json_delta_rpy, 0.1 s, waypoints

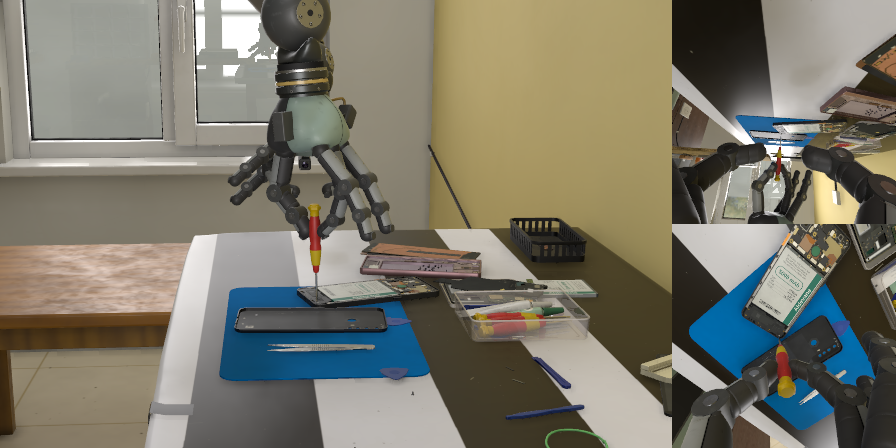R 347 39 801, 9 -7 -99, 85 -52 11, 5, tips 0 -13 144, 23 78 145, 0 10 146, -23 78 145. L 348 270 789, 0 -71 -71, 100 0 0, 29, tips 0 24 129, 23 -102 129, 0 -23 131, -23 -103 129. Base. Camera 321 -1054 1051, 4 97 -22, 100 -4 0

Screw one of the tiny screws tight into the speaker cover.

{"right": {"position": {"x": -1.6, "y": 0.6, "z": -2.3}, "rotation": {"roll": 0.2, "pitch": -0.4, "yaw": -29.3}, "grip": 0.00, "thumb": {"thumb_x": 0.0, "thumb_y": 18.7, "thumb_z": -9.4}, "index": {"index_x": 0.0, "index_y": -0.3, "index_z": 0.1}, "middle": {"middle_x": 0.0, "middle_y": -28.4, "middle_z": -16.2}, "ring": {"ring_x": 0.0, "ring_y": 0.3, "ring_z": 0.0}}, "left": {"position": {"x": 0.2, "y": 0.0, "z": -0.5}, "rotation": {"roll": 0.4, "pitch": 0.1, "yaw": 0.0}, "grip": 0.24, "thumb": {"thumb_x": 0.0, "thumb_y": 0.0, "thumb_z": 0.4}, "index": {"index_x": 0.0, "index_y": 0.7, "index_z": 0.8}, "middle": {"middle_x": 0.0, "middle_y": -0.1, "middle_z": -0.1}, "ring": {"ring_x": 0.0, "ring_y": 0.1, "ring_z": 0.1}}}
